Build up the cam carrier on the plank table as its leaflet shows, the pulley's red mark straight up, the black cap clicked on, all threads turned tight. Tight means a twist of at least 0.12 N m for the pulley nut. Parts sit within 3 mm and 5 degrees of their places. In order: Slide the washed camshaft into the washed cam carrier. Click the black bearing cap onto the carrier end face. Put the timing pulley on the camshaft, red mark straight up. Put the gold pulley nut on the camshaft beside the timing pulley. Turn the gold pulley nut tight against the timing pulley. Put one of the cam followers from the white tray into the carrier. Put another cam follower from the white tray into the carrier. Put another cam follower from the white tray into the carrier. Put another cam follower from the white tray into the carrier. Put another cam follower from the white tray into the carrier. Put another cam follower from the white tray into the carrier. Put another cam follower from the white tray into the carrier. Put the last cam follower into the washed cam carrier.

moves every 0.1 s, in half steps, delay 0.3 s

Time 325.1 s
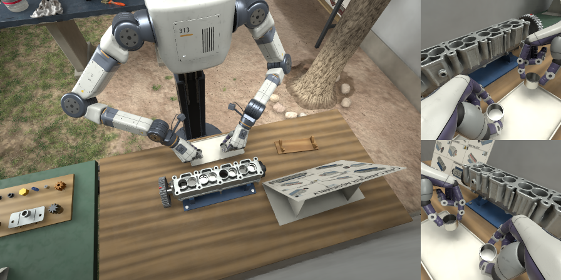C561 R487715358539587531562499422017t515524624i515568625m506545563r490542557l478541551e372661382 L517715366450587504509500600017t515476624i515433625m507456563r490458557l478459551e585679460

R480418433502502499500 L497412438500502500500
R472446405 L497438411500504500500
R467472389 L495466393
R466490383500502500500 L494486384500504500500
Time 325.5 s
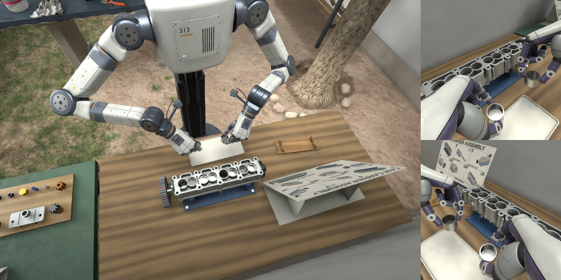C561 R486693355539587530562499422017t514524624i515568625m506545563r490543556l478542551e370653376 L517694364450587504509500600017t515476624i515433625m507455562r490457556l478458550e588678452

R465498385500504500500 L494496384
R467500389 L496500390500502500500
R470504401500504500500 L497508403500502500500
R478514426 L497516429
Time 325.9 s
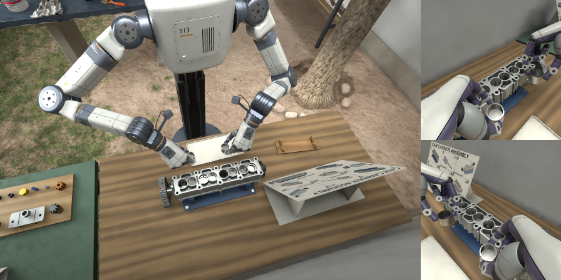C561 R480686335540587531561500421017t514524624i515568625m506545563r490543556l478542551e368645371 L516686345450587506511500599017t515476624i515433625m507455562r490457556l478458550e584677431

R489528462 L499528463
R496528490 L499526491
L502516503
hold
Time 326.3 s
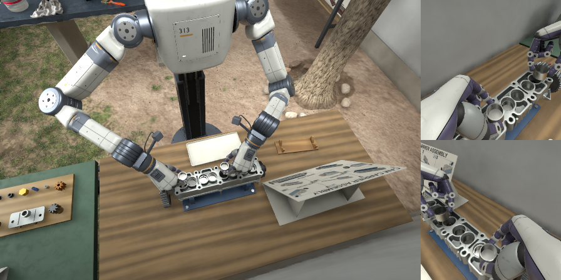C561 R474687316540586530560500420017t514524624i515568625m506545563r490543556l478542551e371645367 L515687326450586507513499599017t515476624i515433625m507455562r490457556l478458550e578674416

R500500500
hold
hold
L500500500
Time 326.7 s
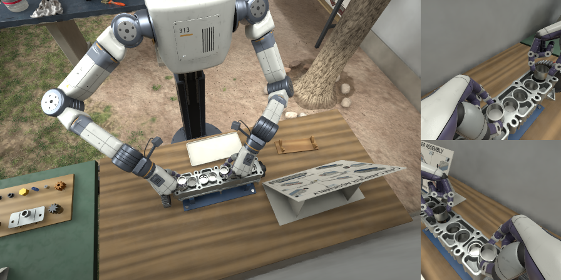C561 R474690315540587530559500420017t514524624i515568625m506545563r490543556l478542551e371646367 L515690325450586507513500599017t515476624i515433625m507455562r490457556l478458550e577675416

R500502500 L500502500
R500504500 L501504497
R499508498 L501506497
R500508500 L501508497
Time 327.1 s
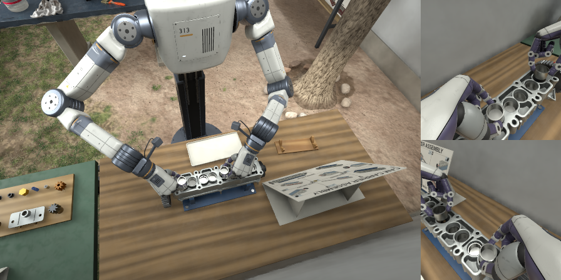C561 R473690315540587530559500420017t514524624i515568625m506545563r490543556l478542551e371646367 L515690325450587507513500599017t515476624i515433625m507455562r490457556l478458550e577675417

R498508501 L500508500
R498506501 L500508500
R500506500 L500508500
R500508500 L500508500
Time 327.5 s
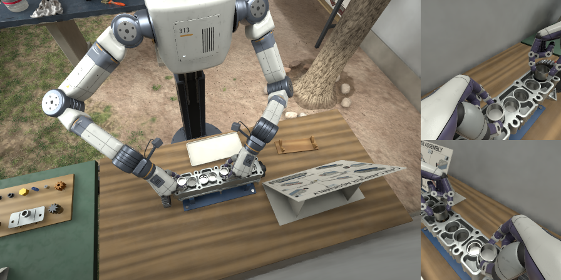C561 R473691314540587530559500419017t514524624i515568625m506545563r490543556l478542551e372647367 L515691325450587507513500599017t515476624i515433625m507455562r490457556l478458550e577675417

R500510500 L500508500
R500510500 L500510500
R500510500 L500510500
R500510500e499496498 L500510500
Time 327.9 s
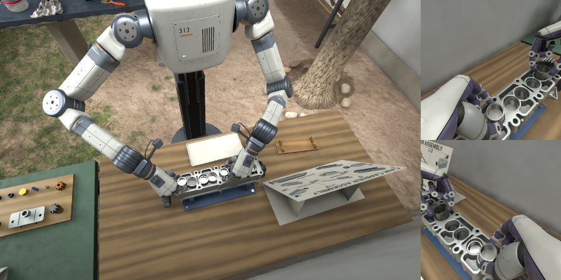C561 R473693315540587530559500420017t514524624i515568625m506545563r490543556l478542551e372647367 L515693325450587507513500599017t515476624i515433625m507455562r490457556l478458550e577676417

R500508500
L500504500
hold
hold
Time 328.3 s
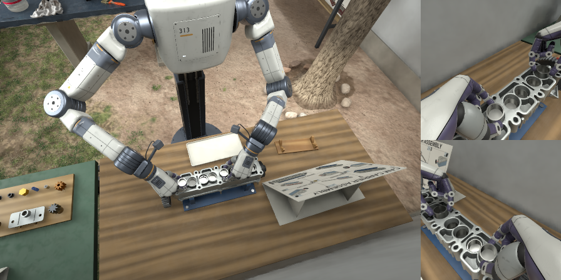C561 R473695315540587530559500420017t514524624i515568625m506545563r490543556l478542551e372648368 L515695325450586507513500599017t515476624i515433625m507455562r490457556l478458550e577676418

hold
R500502500t500507499i501493499 Lt500493499i501507499
Rt499500500i500499500 Lt500501500i500501500
Rt500498500i500502500 Lt500502500i500498500
Rt500495500i500504500 Lt500504500i500496500
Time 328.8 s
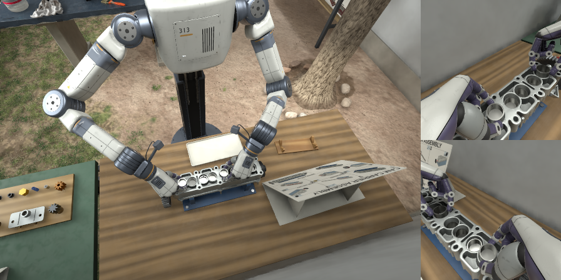C561 R473695314540587530559500420017t515524624i515568625m506545563r490543556l478542551e372647367 L515695325450587507513500599017t515476624i515433625m507455562r490457556l478458550e577676418

Rt500491500i500508499m500499503r500499502l500499501 Lt500506500i500491500m500501503r500501502l500501501
Rt500491500m500499507r500496504l501498505 Lt500504500m500501506r500503503l501502505
Rt500495500i501504500m500499508r500499505l500499503 Lr500502506l500501504
Rt500499500m500500506r500499503l501499505 Li500499500m500500506r500501504l501501506
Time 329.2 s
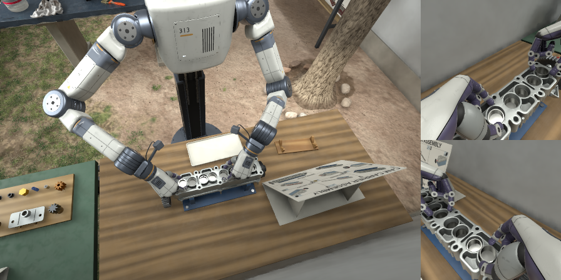C561 R473695314540587530559500420021t515522624i514572626m506545563r490543556l478542551e372647367 L515695325450586507513500599022t515480624i515429626m507455562r490457556l478458550e577676418

Rt500502500m500500505r500501504l501499504 Lm500500506r500500503
Lr500500502l501501503
Rr500500503l500499502 Lm500500503r500500502
Rr500500502 Lr500500502l500500501
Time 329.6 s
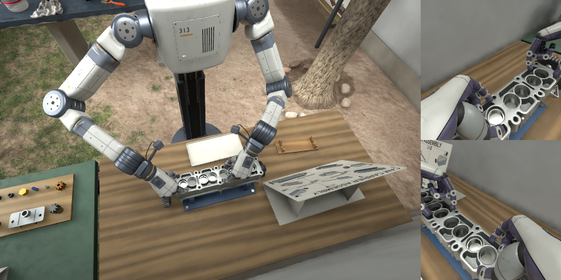C561 R473695315540587530559500420030t515515624i515577625m506544571r490541561l478540556e372647367 L515695325450587507513500599028t515483624i515424626m507456570r490460561l478460556e577676418

Rl500500501 Lr500500502l500500501
R500498500t500494500i500506500r500499501 L500498500t500506500i499493499r500500502
R500484500t500492500i500507500r500499501 L500484500t500508500i499490499
R498468501 L503466501i499489499
R491448501t500497500 L512444509i500495500
R478438506 L524434520i500501501
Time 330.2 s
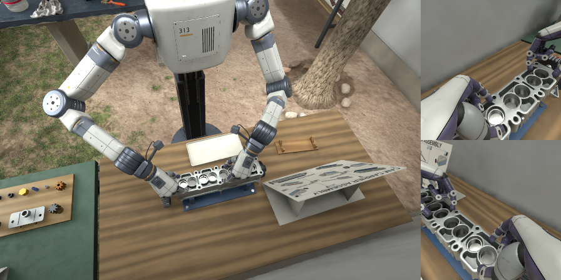C561 R473695315540587530559500420030t515516624i515578626m506543574r490541565l478539559e372647367 L515695325450587507513500599029t515484624i515423625m507456574r490460565l479461559e577676418

R452438513 L546438540i501502501
R428446521 L563448557
R411452524 L577456568
R411454524 L575458569i500501500
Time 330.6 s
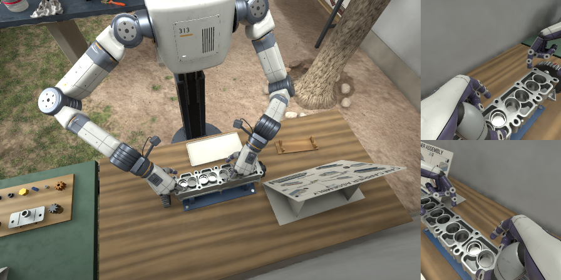C561 R472687315540587530559500419039t515509624i515584626m506543574r490540566l479539559e370643367 L517686326450587506513500599041t515491624i514414625m507456574r490460565l479461559e579674417

R417458521 L572460564
R424464518 L566464558
R441472515 L552474543
R462482511 L535482530
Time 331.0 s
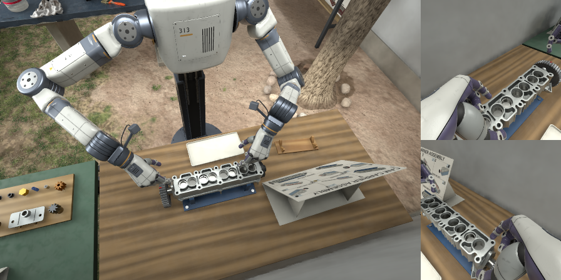C561 R456677319540587529559500419039t515509624i515584626m506543574r490540566l479539559e358629376 L531677338450587506512500599040t515491624i515415626m507456574r490460565l479461559e591670427

R480490505 L518490515
hold
hold
hold
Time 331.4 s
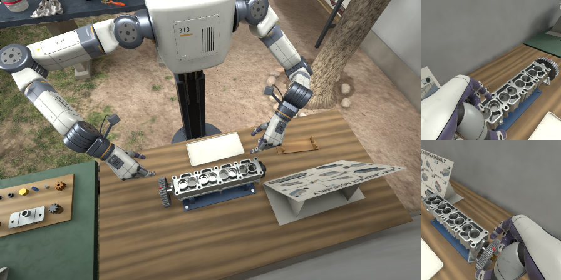C561 R445671322540587529559500419039t515509624i515584626m506543574r490540566l479539559e352616383 L541671347450587506513500599040t515491624i515416626m507456574r490460565l479461559e598666436

hold
R500500500
hold
hold
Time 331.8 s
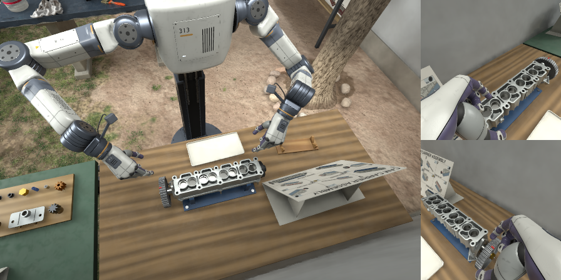C561 R444671322540587530559500420039t515509624i515584626m506543574r490540566l479539559e352615384 L542671347450587507513500599040t515491624i515416626m507456574r490460565l479461559e599665437

hold
hold
hold
hold
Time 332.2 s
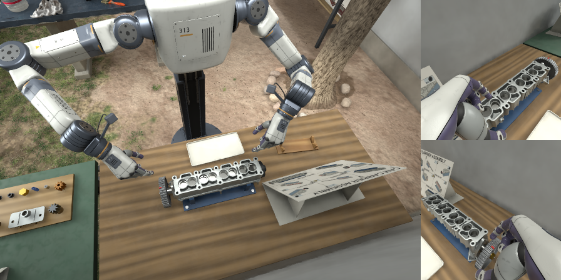C561 R444671322540587530559500420039t515509624i515584626m506543574r490540566l479539559e352615384 L542671348450587507513500599040t515491624i515416626m507456574r490460565l479461559e599665437

hold
hold
hold
hold
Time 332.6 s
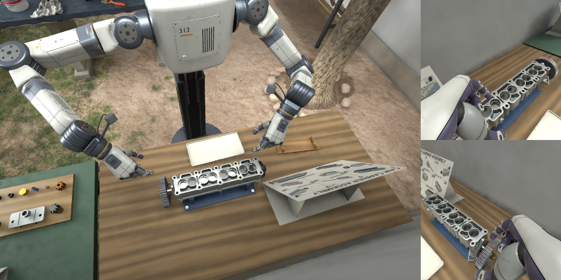C561 R444671322540587530559500420039t515509624i515584626m506543574r490540566l479539559e352615384 L542671348450587507513500599040t515491624i515416626m507456574r490460565l479461559e599665437

done
